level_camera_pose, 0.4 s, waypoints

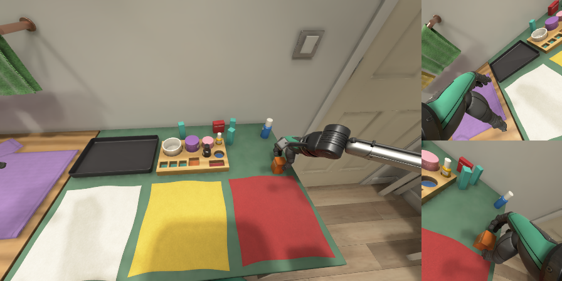R 264 440 353, -1 100 -1, -2 1 100, 51, tips 15 14 124, 24 79 125, 6 80 125, -10 40 66, -21 39 60. L -453 272 142, -1 100 -1, 9 -1 -100, 96, tips 15 12 123, 21 -106 124, 4 -106 125, -13 -107 122, -28 -104 102. Base. Head -5 36. Camera 1282, 1 70 72, 100 -1 0
R566610338499600499498501600051t500500500i500500500m500500500r500500500l500500500 L387568286499600499509499400096t500500500i500500500m500500500r500500500l500500500 B500500500 E500500

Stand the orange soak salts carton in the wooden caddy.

R566611338499600499498501600049t500502500i500498500m500498500r500500499 L387568285
